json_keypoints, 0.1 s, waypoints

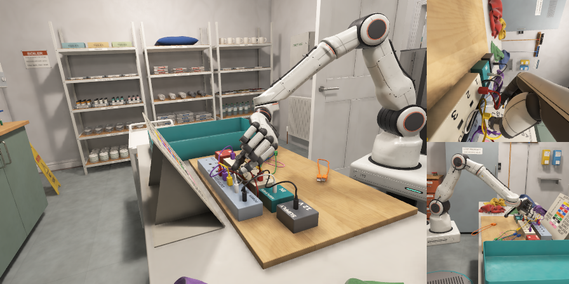R 707 -187 108, 78 -12 -61, 24 96 11, 9, tips 21 43 177, 22 86 178, 9 62 105, -14 57 93, -30 55 85. Base. Camera 1134 312 388, -53 -80 -29, -82 57 -6
{"arm": {"points": [612.8, -172.7, 181.1, 703.3, -201.5, 106.3, 710.3, -173.2, 109.6], "thumb": [20.7, 43.4, 177.1], "index": [22.1, 86.1, 177.9], "middle": [9.2, 62.0, 104.8], "ring": [-13.8, 57.4, 93.2], "little": [-30.4, 55.2, 84.8]}, "base": [0.0, 0.0, 0.000]}

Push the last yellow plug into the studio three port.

{"arm": {"points": [596.8, -169.3, 194.3, 687.6, -197.3, 119.9, 693.8, -171.9, 122.5], "thumb": [21.6, 46.0, 176.5], "index": [21.9, 85.8, 177.9], "middle": [8.7, 62.2, 104.2], "ring": [-13.8, 57.5, 93.2], "little": [-30.2, 55.3, 84.8]}, "base": [-0.2, -0.1, 0.000]}
